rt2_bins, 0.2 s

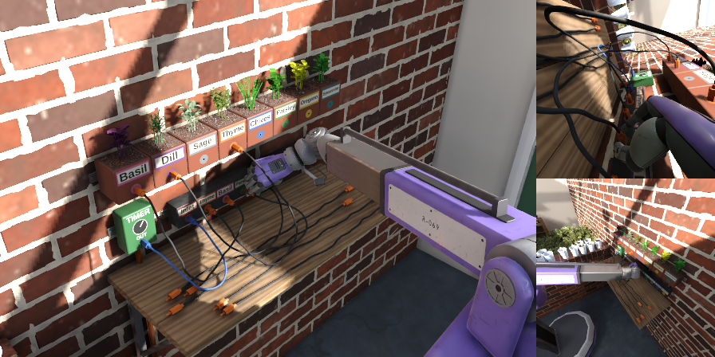R 806 -159 93, 62 6 -78, 11 98 17, 5, tips 15 30 121, 16 66 123, 6 35 82, -9 31 75, -17 31 65. Base. Camera -41 696 878, 58 -62 -53, -73 -68 0

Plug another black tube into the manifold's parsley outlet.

0 128 128 128 128 128 128 232 128 130 129 128 127 128 128 129 130 128 128 129 128 129 132 128 128 128
